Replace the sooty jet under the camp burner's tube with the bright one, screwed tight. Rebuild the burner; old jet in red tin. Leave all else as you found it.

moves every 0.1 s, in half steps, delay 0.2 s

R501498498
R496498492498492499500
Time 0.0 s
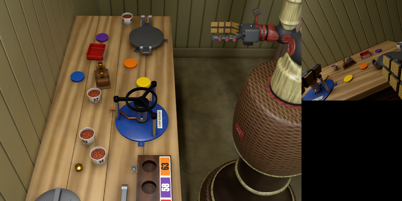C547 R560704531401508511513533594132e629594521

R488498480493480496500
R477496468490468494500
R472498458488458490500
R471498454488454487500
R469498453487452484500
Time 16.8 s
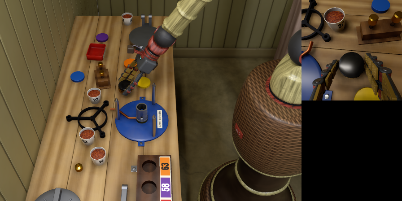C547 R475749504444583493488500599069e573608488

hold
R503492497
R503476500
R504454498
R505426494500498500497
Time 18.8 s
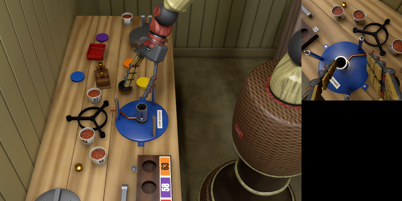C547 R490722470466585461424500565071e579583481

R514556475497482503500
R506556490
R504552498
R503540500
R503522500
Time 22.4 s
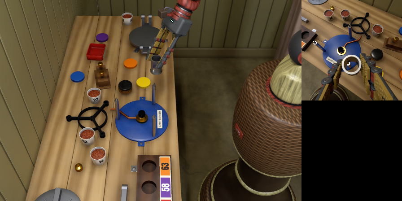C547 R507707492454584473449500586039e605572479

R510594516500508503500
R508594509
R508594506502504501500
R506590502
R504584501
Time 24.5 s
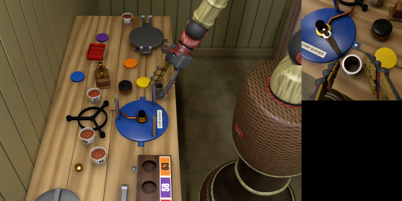C547 R509742496452584475455500589056e589593489

R500400494501500498500
R498392493501500496500
R496388489501500493500
R493390484502502491500
R489402475505502488500
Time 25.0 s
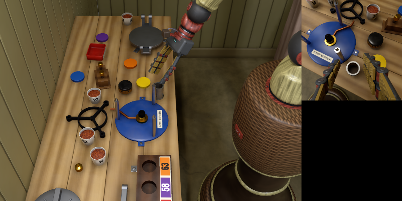C547 R509720495452585477455500590050e600577482

R487422466506504484500
R479448453507506477500
R471474441509508471500
R464496428511510465500
R459508421515512463500
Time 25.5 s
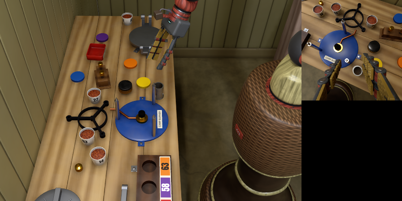C547 R504701487464591482459501591049e602568475

R461522422517512465500
R467542430514512468500
R477562444511510475500
R484574460509508484500
R489580475505504491500
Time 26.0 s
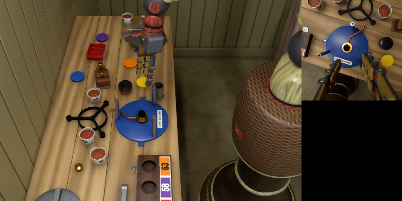C547 R494708468492600496469501595049e579574469

R496584486502502494500
R498580493
R501568496500502500500
R501544498
R503520500
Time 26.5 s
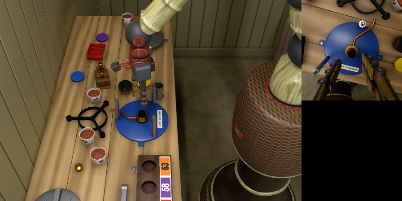C547 R491730463500600500472500596049e564584466

hold
R503496500500500500500
hold
hold
hold
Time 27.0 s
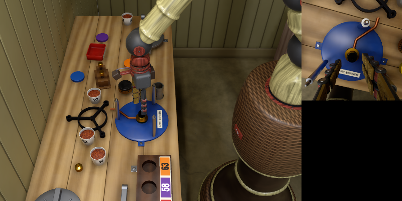C547 R491733462500600500472500596049e562586466

hold
R502512501
R500528503500502500500
R500538503
R500532503
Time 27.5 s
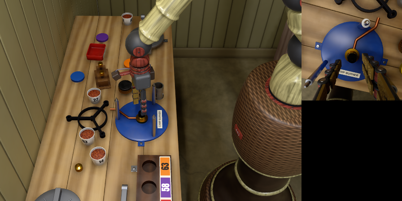C547 R491737463500600500473500596049e560587466

R504526501
R504520501
R503510500
hold
hold
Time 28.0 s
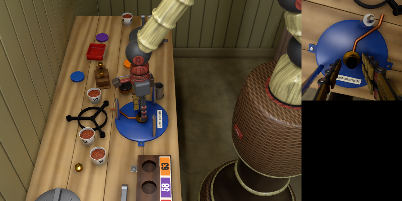C547 R491743463500600500473500596049e556591466

R503496500500500500464
hold
hold
hold
hold
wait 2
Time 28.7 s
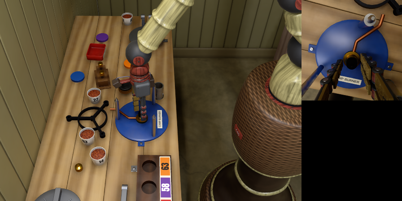C547 R491743463500600500473500596030e556591465

hold
hold
hold
R502498501499492502500
R502496501499454502500
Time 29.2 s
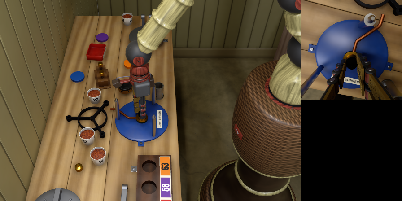C547 R491743463500600500473500596023e556591465

R502496501499410502500
R502496501500384500500
R502496501498380499500
R502496501497380500500
R500496500497380500500
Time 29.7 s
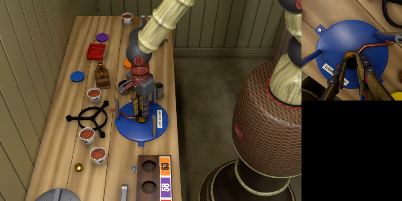C547 R491743463500600500417500555023e557591465

R499496502497380500500
R499496502500380500500
R499496502499380502500
R499496502499380502500
R499496502497380500500
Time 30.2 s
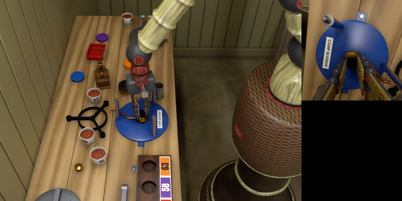C547 R491743463500600500410500456023e557591465

R499496502497380500500
R499496502497380500500
R499496502499380502500
R500496500499380502500
R500496500496380502500
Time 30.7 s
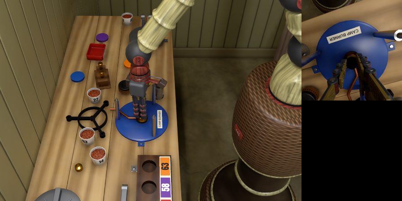C547 R491743463501600501503501400023e557591466

R500496500497380500500
R500496500497380500500e490502499
R500496500499380502500
R500494500497380500500
R500494500497380500500
